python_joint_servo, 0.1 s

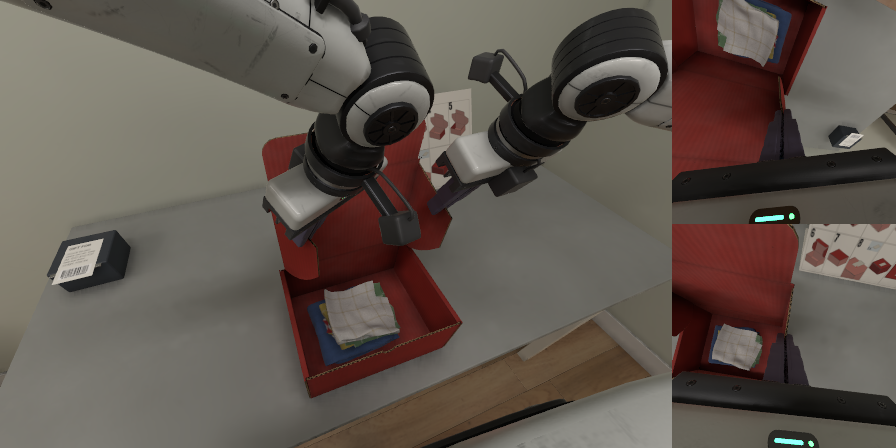R joints 104 74 -88 132 84 -84 53, 425 -281 284, 42 4 -91, 9 -100 0, 2. L joints 136 -11 -117 94 116 -72 119, 420 -47 286, 37 21 -91, -49 87 0, 2. Torso joints 397. Base. Head -16 46. Camera 147 -22 587, 67 -19 -72, -28 -96 0
right.servo_j([1.816, 1.299, -1.528, 2.311, 1.461, -1.470, 0.927])
right.gripper.move(0.002)
left.servo_j([2.376, -0.200, -2.035, 1.635, 2.022, -1.252, 2.081])
left.gripper.move(0.002)
torso.move(0.397)
base.move(0.000, 0.000, 0.000)
head.move(-0.280, 0.801)

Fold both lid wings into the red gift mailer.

right.servo_j([1.816, 1.299, -1.528, 2.310, 1.462, -1.469, 0.924])
right.gripper.move(0.000)
left.servo_j([2.372, -0.213, -2.037, 1.612, 2.030, -1.262, 2.094])
left.gripper.move(0.000)
